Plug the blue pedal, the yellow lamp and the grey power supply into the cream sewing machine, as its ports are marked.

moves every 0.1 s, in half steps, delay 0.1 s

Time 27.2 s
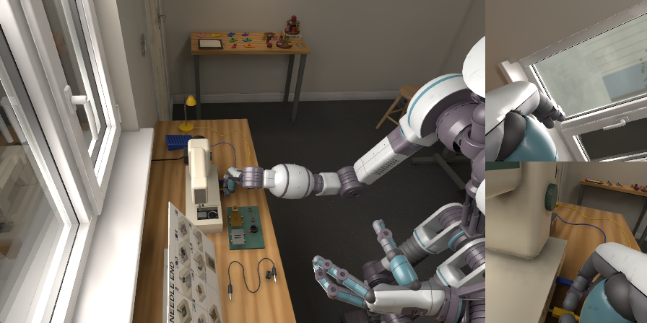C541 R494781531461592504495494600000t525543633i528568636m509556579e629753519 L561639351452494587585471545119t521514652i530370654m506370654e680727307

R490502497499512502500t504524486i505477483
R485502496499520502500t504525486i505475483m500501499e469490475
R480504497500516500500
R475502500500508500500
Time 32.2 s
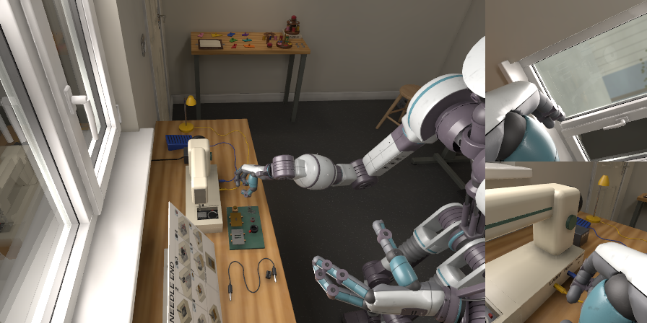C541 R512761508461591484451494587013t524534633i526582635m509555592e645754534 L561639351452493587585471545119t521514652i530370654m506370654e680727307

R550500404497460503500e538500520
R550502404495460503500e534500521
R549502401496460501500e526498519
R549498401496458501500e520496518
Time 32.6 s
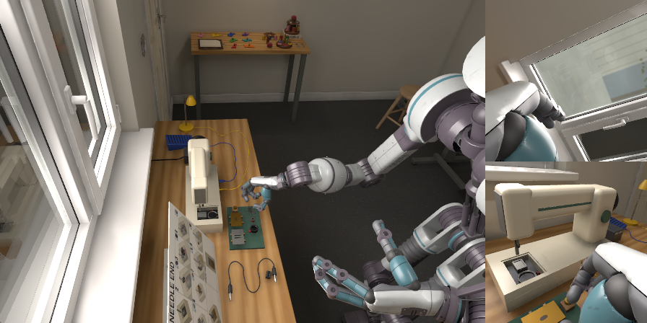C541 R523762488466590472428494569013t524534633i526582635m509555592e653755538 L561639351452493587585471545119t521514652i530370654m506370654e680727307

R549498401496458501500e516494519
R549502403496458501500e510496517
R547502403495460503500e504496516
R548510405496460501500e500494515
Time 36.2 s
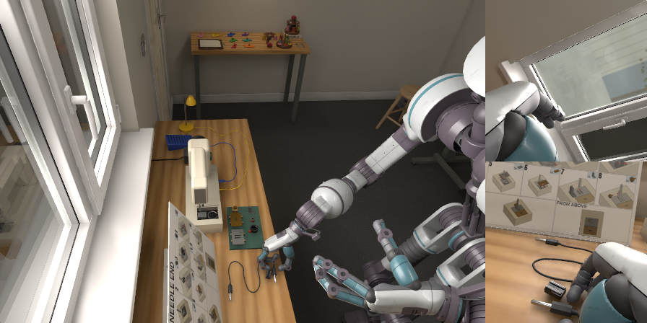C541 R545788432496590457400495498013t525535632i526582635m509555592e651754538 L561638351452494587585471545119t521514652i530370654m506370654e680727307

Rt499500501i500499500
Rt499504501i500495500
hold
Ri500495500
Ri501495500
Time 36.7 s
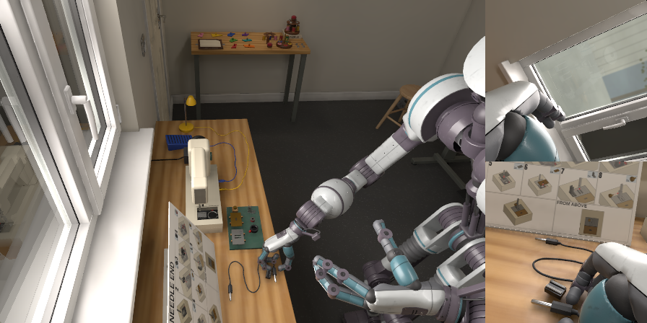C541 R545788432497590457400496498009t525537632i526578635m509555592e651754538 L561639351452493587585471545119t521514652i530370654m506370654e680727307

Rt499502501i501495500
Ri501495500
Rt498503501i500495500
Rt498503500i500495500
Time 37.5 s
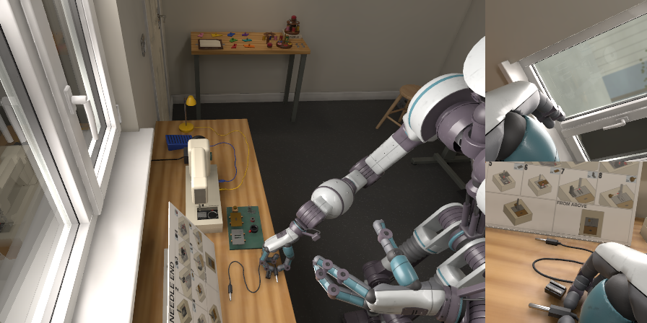C541 R545788432496590457400495499003t525539632i527570635m509555592e651754538 L561639351452493587585471545119t521514652i530370654m506370654e680727307

R500494500t500509498i502493497m500500496
R498480501t500508498i501493497m500500496
R497460503t500506499i501494498m500500496e485494509
R495448503t500503499i500496499m500500496e480492511
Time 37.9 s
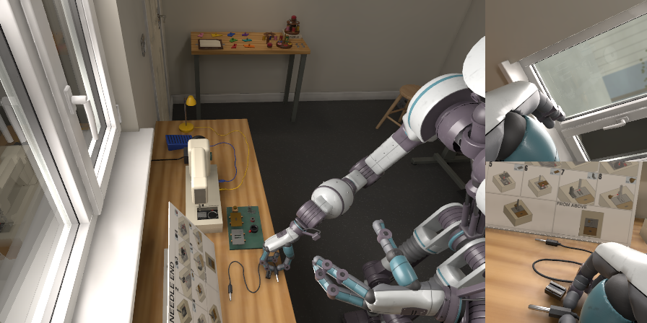C541 R545786432496590457400495499000t525541633i528570635m509554587e651754538 L561639351452494587585471545119t521514652i530370654m506370654e680727307

R481436501490500499500i500497499m500500496e475490510
R463428498480500499500m500500496e466488510
R447418496474500497500i501496498m500501497
R441412495474500497500i501497498
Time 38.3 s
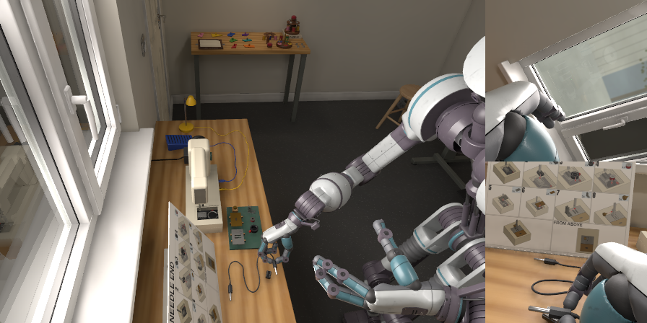C541 R539771432496586450400495499001t524541633i527570636m509554581e644751541 L561639351452493587585471545119t521514652i530370654m506370654e680727307

R448404492472500497500
R460402487471498499500
R467396485473498499500
R469396484476500498500
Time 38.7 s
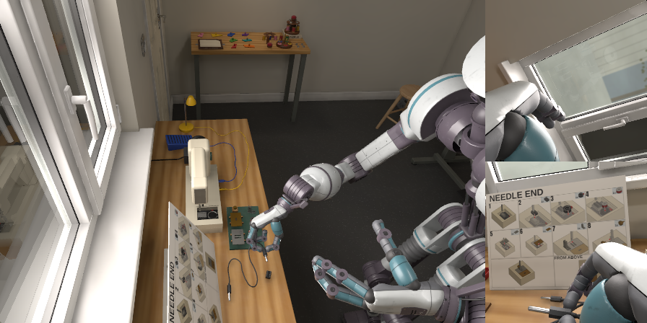C541 R530754429498576435400497500001t524541633i528570635m509555580e637750540 L561639351452493587585471545119t521514652i530370654m506370654e680727307

R472396482474500497500e459490485
R472398482474500497500i500496498e459490483
R474396481476500498500t501504498e459490477
R475394479476500498500t501503499i500497499e459490468
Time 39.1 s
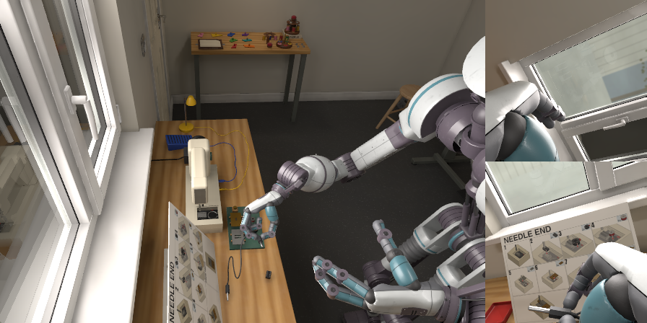C541 R524732425499564423400499500001t524541633i527570635m509555580e628748537 L561639351452493587585471545119t521514652i530370654m506370654e680727307

R477394477475500500500e459492466
R477396479475500500500i501496498e460492464
R479396478476500498500e458490462
R481392478476500498500i501497498
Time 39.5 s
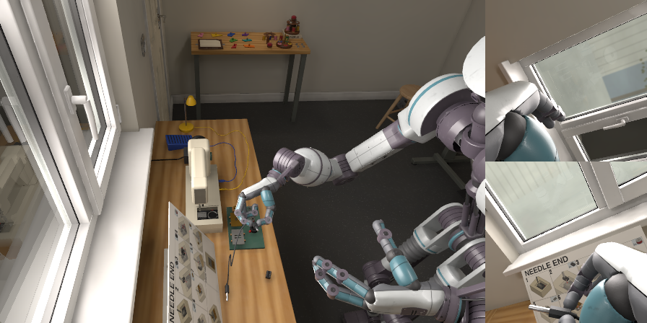C541 R519709420500549413400500500002t525541633i527570636m509555580e619746530 L561639351452493587585471545119t521514652i530370654m506370654e680727307

R485394479476500498500t501504498i500496498
R487396478478500498500t501505498m500501499
R487394478478500498500t501506498i501495498
R487392478476500498500i501494497
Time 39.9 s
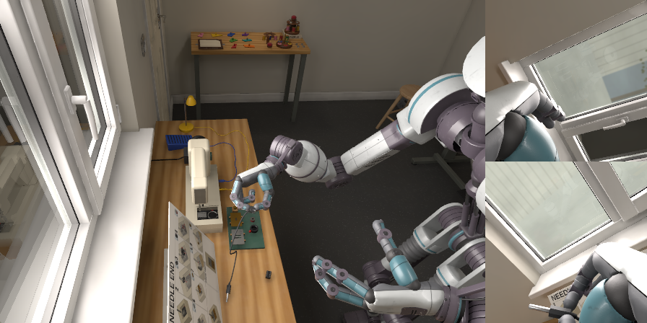C541 R515683415501533405400502500002t525541633i527570635m509556579e608742518 L561639351452493587585471545119t521514652i530370654m506370654e680727307

R491394481476500498500t501507497
R494392484478500498500t501508497i501493496e455472476
R497392489478500498500e449462497
R499390496478500498500i501491496e453464490
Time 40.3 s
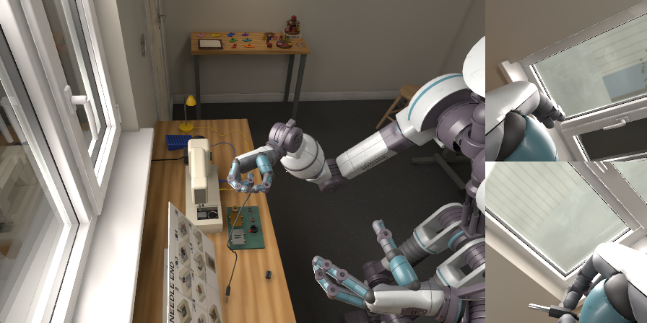C541 R513663411501518402400503499001t525541633i527570635m509556579e601738512 L561639351452493587585471545119t521514652i530370654m506370654e680727307

R499394502484502500500t501509496e457466476
R503396503489500501500
R504410501494500500500e450454493
R504428501e454454509
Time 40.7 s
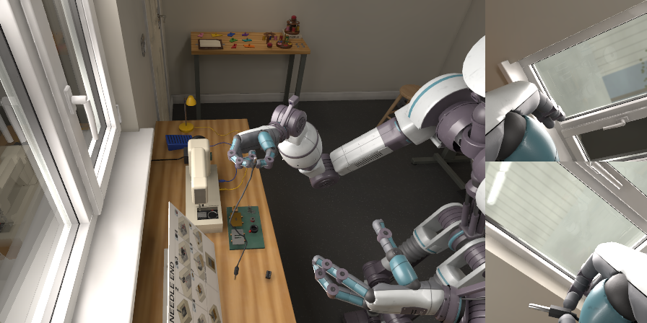C541 R513640411501507400400503499001t525541633i527569635m509556579e591730509 L561638351452493587585471545119t521514652i530370654m506370654e680727307

R503452503
R503470505t501507497i501493497
R501488502i501494497
Rt501504498i501496498
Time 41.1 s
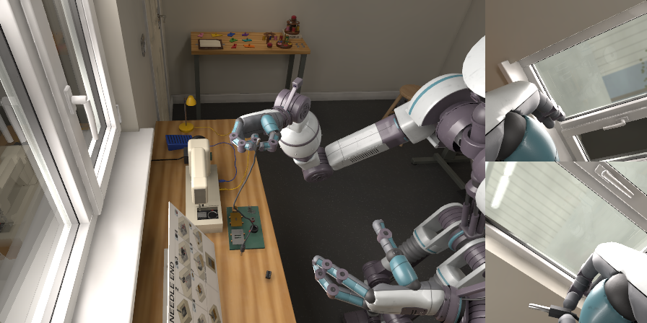C541 R513629411501505400400504500001t525541633i527569636m509556579e584723510 L561639351452494587585471545119t521514652i530370654m506370654e680727307

hold
hold
hold
hold
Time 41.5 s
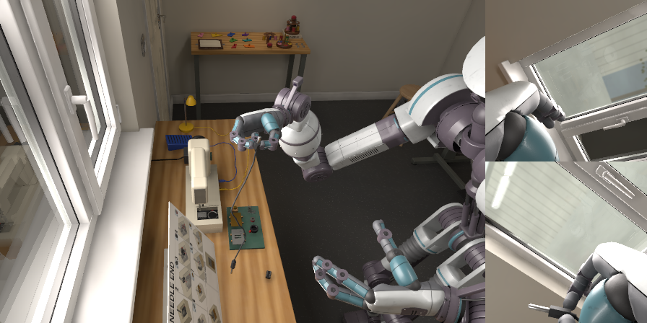C541 R514629411501505400400504500002t525541633i527569636m509556579e584722510 L561639351452494587585471545119t521514652i530370654m506370654e680727307

hold
hold
hold
hold
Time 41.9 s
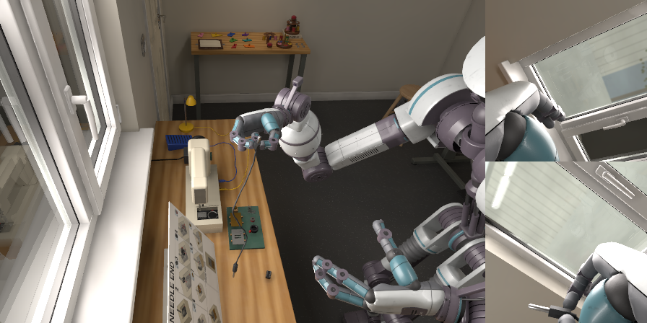C541 R514629411501505400400504500002t525541633i527569636m509556579e584722510 L561639351452494587585471545119t521514652i530370654m506370654e680727307

hold
hold
hold
hold
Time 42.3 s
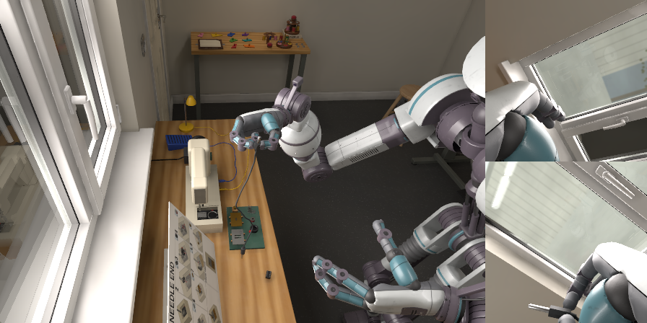C541 R514629411501505400400504500002t525541633i527569636m509556579e584722510 L561639351452494587585471545119t521514652i530370654m506370654e680727307

hold
hold
hold
hold
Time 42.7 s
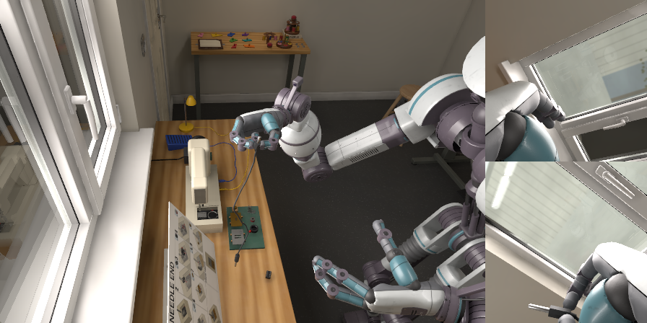C541 R514629411501505400400504500002t525541633i527569636m509556579e584722510 L561639351452494587585471545119t521514652i530370654m506370654e680727307

hold
hold
hold
hold
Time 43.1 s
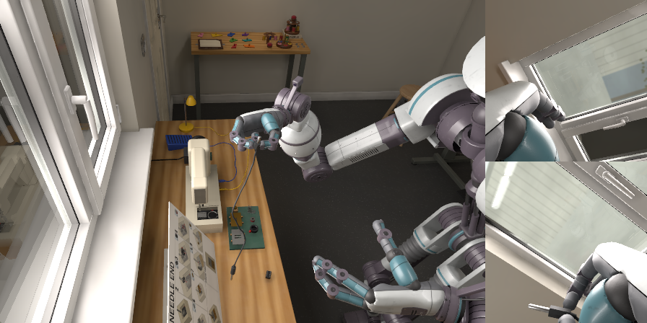C541 R514629411501505400400504500002t525541633i527569636m509556579e584722510 L561639351452494587585471545119t521514652i530370654m506370654e680727307

hold
hold
hold
hold
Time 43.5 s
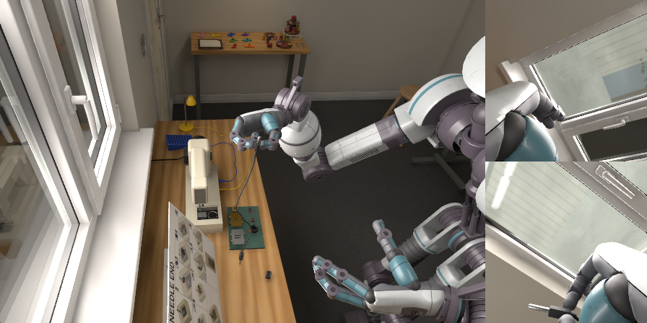C541 R514629411501505400400504500002t525541633i527569636m509556579e584722510 L561639351452494587585471545119t521514652i530370654m506370654e680727307

hold
hold
hold
hold
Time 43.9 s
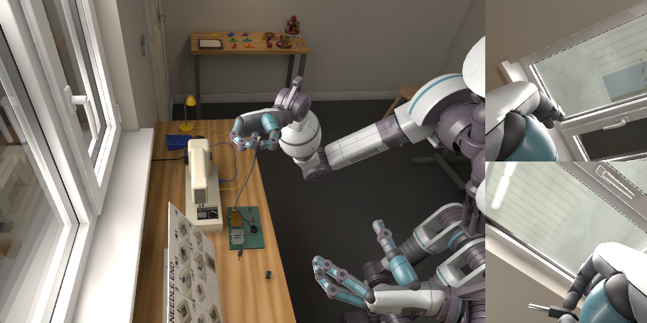C541 R514629411501505400400504500002t525541633i527569636m509556579e584722510 L561639351452494587585471545119t521514652i530370654m506370654e680727307

hold
hold
hold
hold
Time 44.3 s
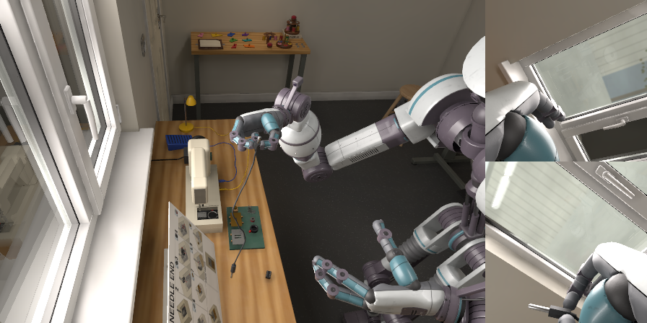C541 R514629411501505400400504500002t525541633i527569636m509556579e584722510 L561639351452494587585471545119t521514652i530370654m506370654e680727307

hold
hold
hold
hold
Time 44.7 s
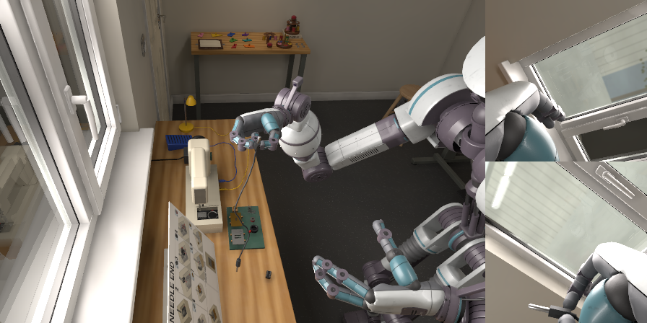C541 R514629411501505400400504500002t525541633i527569636m509556579e584722510 L561639351452494587585471545119t521514652i530370654m506370654e680727307

hold
hold
hold
hold
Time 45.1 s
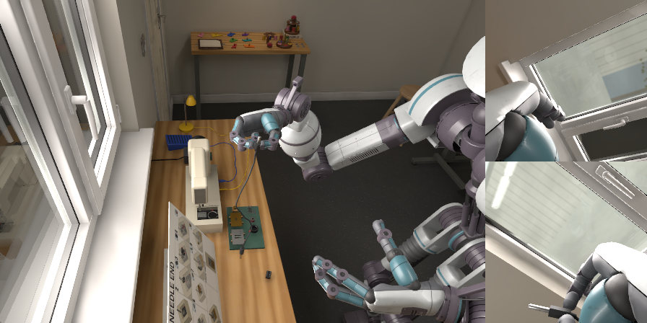C541 R514629411501505400400504500002t525541633i527569636m509556579e584722510 L561639351452494587585471545119t521514652i530370654m506370654e680727307

hold
hold
hold
hold
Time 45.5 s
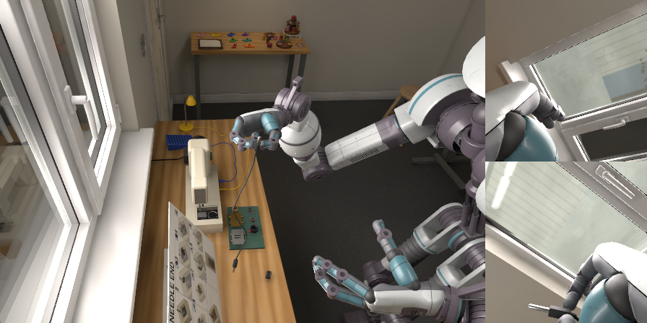C541 R514629411501505400400504500002t525541633i527569636m509556579e584722510 L561639351452494587585471545119t521514652i530370654m506370654e680727307

hold
hold
R499500502
R500500506
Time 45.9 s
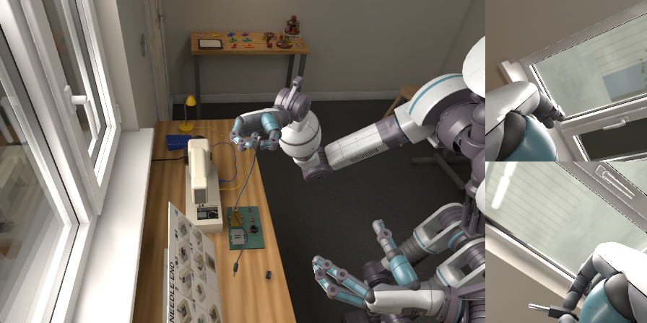C541 R514629411501505400400504500002t525541633i527569636m509556579e584722510 L561639351452494587585471545119t521514652i530370654m506370654e680727307

R500500515
R500502523
R498502531502502501500
R498502537
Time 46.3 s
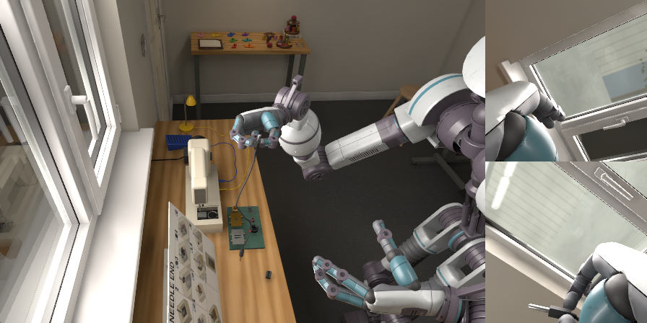C541 R514629414501505400400504500002t525541633i527569636m509556579e584723512 L561639351452493587585471545119t521514652i530370654m506370654e680727307

R498502545500502500500
R499504551500504500500
R499504560500504500500
R499502566500506500500
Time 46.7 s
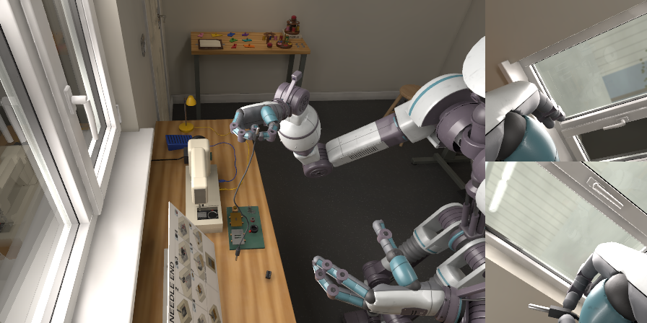C541 R513629422498506400400503502002t525541633i527569636m509556579e586723518 L561639351452494587585471545119t521514652i530370654m506370654e680727307

R496506576501506498500
R497504582500508500500
R494504592500510500500
R493508597500512500500m500499501
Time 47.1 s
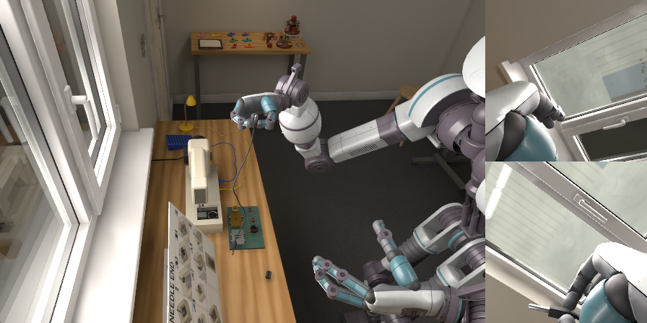C541 R513630438494506400400504506002t525541633i527569636m509556579e590725528 L561639351452493587585471545119t521514652i530370654m506370654e680727307

R494506602500514500500t501504499
R491508603500516500500
R488506607500516500500t501505498
R486508606500518500500t501506497i501494497m500501499
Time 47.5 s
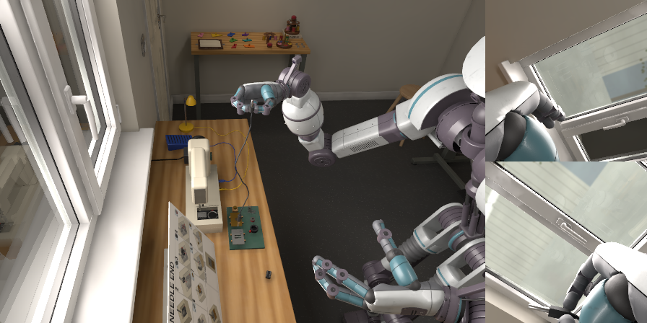C541 R511631458484506401401503516001t525541633i527569636m509555580e597726540 L561639351452493587585471545119t521514652i530370654m506370654e680727307

R484510606500518500500t501506498i501495498
R484510606500520500500t501505499
R484508606501520498500t501506498
R484508606500522500500t501505498
